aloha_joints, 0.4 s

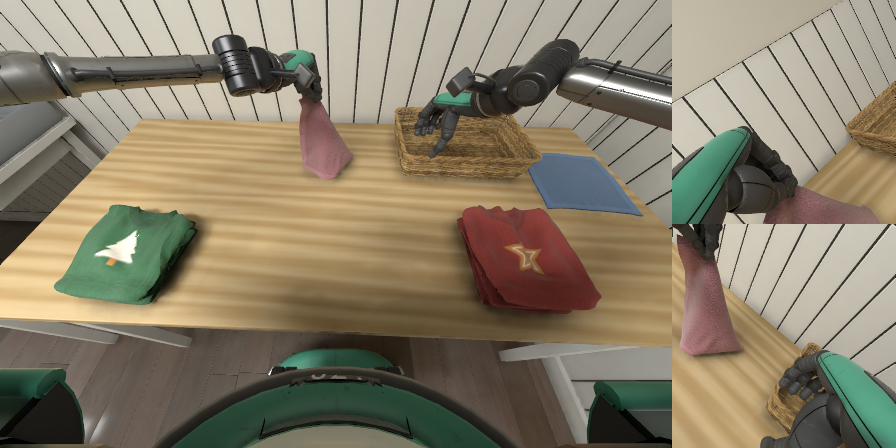R joints 98 64 -94 106 72 -48 40, 571 -207 190, 7 16 -98, 97 20 10, 57, tips 15 11 125, 21 82 125, 4 83 125, -13 84 122, -28 85 109. L joints 107 38 -108 89 42 -24 69, 676 47 238, 41 -29 -87, -81 33 -49, 0, tips 13 -44 125, 21 -49 125, 1 -53 127, -13 -47 122, -27 -49 110. Torso joints 257. Base. Head 0 49. Camera 125 0 499, 57 0 -82, 0 -100 0
[1.873, 0.658, -1.890, 1.561, 0.740, -0.413, 1.209, 0.00, 0.013, -0.044, 0.125, 0.021, -0.049, 0.125, 0.001, -0.053, 0.127, -0.013, -0.047, 0.122, -0.027, -0.049, 0.110, 1.719, 1.122, -1.634, 1.853, 1.249, -0.837, 0.698, 0.59, 0.015, 0.011, 0.125, 0.021, 0.082, 0.125, 0.004, 0.083, 0.125, -0.013, 0.084, 0.122, -0.028, 0.085, 0.109, 0.257, 0.000, 0.000, 0.000, -0.001, 0.849]

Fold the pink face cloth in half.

[1.807, 0.752, -1.881, 1.698, 0.604, -0.450, 1.289, 0.00, 0.020, -0.079, 0.105, 0.019, -0.031, 0.116, 0.005, -0.038, 0.119, -0.013, -0.047, 0.122, -0.027, -0.049, 0.109, 1.718, 1.122, -1.635, 1.854, 1.248, -0.836, 0.698, 0.60, 0.015, 0.011, 0.125, 0.021, 0.082, 0.125, 0.004, 0.082, 0.125, -0.013, 0.083, 0.122, -0.028, 0.085, 0.109, 0.257, 0.000, 0.000, 0.000, -0.001, 0.848]
